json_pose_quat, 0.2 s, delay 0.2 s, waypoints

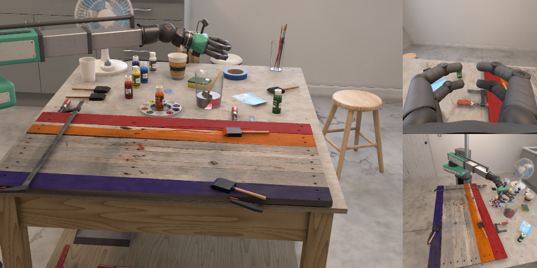R 432 936 272, 62 73 -27, 77 -63 5, 23, tips 18 -20 130, 18 19 130, -18 19 130, -18 -19 131. Camera 1855 -496 874, -67 61 -42, 67 75 3
{"arm": {"position": [0.432, 0.936, 0.272], "rotation": [0.240, -0.715, -0.353, -0.553], "gripper": 0.023, "thumb": [0.018, -0.020, 0.130], "index": [0.018, 0.019, 0.130], "middle": [-0.018, 0.019, 0.130], "ring": [-0.018, -0.019, 0.131]}}

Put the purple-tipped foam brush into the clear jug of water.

{"arm": {"position": [0.515, 0.875, 0.250], "rotation": [0.172, -0.758, -0.322, -0.540], "thumb": [0.019, -0.020, 0.130], "index": [0.018, 0.020, 0.130], "middle": [-0.018, 0.021, 0.130], "ring": [-0.018, -0.020, 0.131]}}
